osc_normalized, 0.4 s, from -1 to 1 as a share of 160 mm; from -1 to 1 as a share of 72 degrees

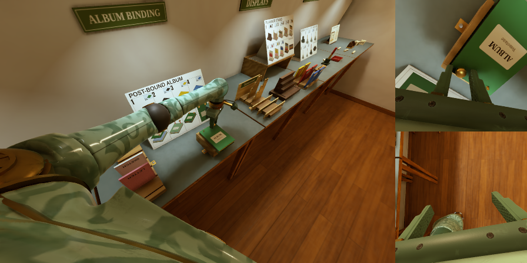R 305 -433 421, 42 -10 -90, -21 -98 1, 110. L 594 171 89, 0 -1 -100, -100 6 0, 32. Base. Head 26 49. Camera 112 34 590, 59 28 -75, 43 -90 0

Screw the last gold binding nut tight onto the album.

[0.000, 0.000, 0.000, 0.000, 0.000, 0.000, -1.00, 0.002, -0.001, 0.003, 0.000, 0.001, -0.027, 1.00, 0.000, 0.000, 0.000, 0.000, 0.000]
